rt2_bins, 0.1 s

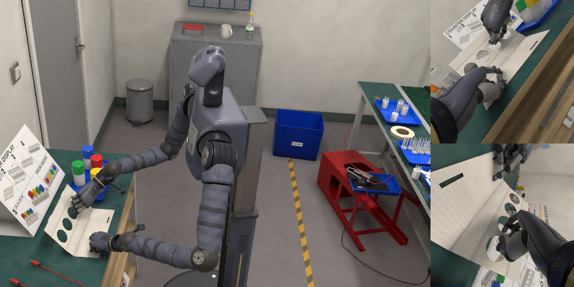R 584 -71 61, 77 -20 -61, 24 97 -1, 1, tips 18 38 106, 18 61 108, 6 45 63, -10 43 56, -22 42 51. L 484 116 -12, 23 -23 -95, -68 66 -32, 0, tips 32 -78 94, 29 -110 121, 5 -40 64, -10 -38 59, -22 -37 54. Base. Camera 428 1483 1342, -22 -82 -53, -97 22 7

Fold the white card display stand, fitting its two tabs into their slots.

0 125 129 130 125 117 128 255 128 128 128 128 128 128 128 128 128 128 128 128 128 128 128 128 128 128 128 128 128 255 128 128 128 128 128 128 128 128 128 128 128 128 128 128 128 128 128 128
